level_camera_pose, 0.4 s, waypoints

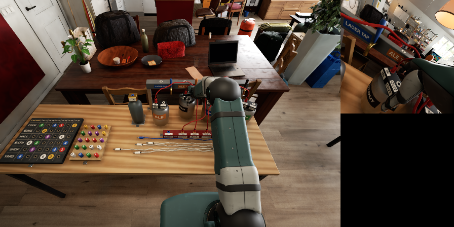R 125 724 769, -12 98 18, 12 -17 98, 61, tips 15 -5 125, 15 99 126, 7 44 74. Base. Camera 949, 0 76 65, 100 0 0
R531681442488598518512483598061t500500500i500500500m500500500 B500500500

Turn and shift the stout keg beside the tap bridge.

R530679431503597523490477597066t500497500i500503499
